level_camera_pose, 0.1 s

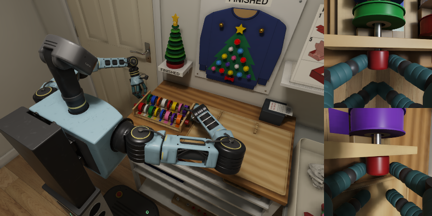R 170 762 804, 8 69 72, 33 -70 63, 23, tips 18 -20 132, 19 19 132, -19 17 131, -19 -17 131. L -165 764 980, 21 89 -41, -46 -28 -84, 17, tips 19 16 130, 19 -17 130, -19 -5 130, -19 5 130. Base. Camera 802, -3 66 75, 100 4 0
R542691451508569572533430563023t500500500i500500500m500500500r500500500 L459691495521589459454472416017t500500500i500500500m500500500r500500500 B500500500

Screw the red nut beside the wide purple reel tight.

R542691451503575566536437569006t500511496i500483493m500485494r500515494 L459691495525591468454482413002t500475488i499538475m500534473r500465472
